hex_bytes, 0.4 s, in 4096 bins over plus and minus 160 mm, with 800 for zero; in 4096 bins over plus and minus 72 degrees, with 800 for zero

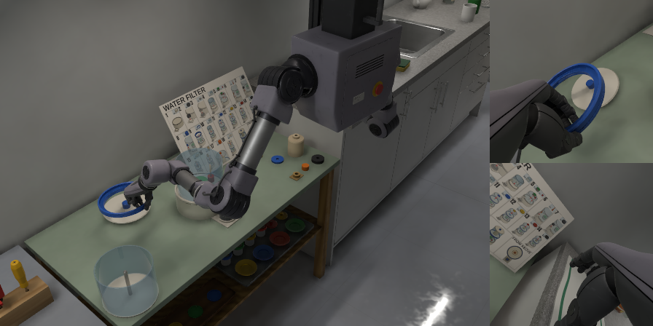R 249 930 1920, 6 95 31, -70 -18 69, 96, tips 15 -12 123, 26 105 124, 5 106 125, -16 106 122, -40 102 103. L -384 1100 1337, 0 100 0, 83 0 -56, 13, tips 15 -35 124, 22 -62 125, 5 -63 125, -12 -43 56, -28 -40 50. Base. Camera 1245, -2 57 82, 100 3 0

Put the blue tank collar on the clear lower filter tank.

800800800800800800000800800800800800800800800800800800800800800800800800800800800800FFF8008008008008008008008008008008008008008008003B96887FE
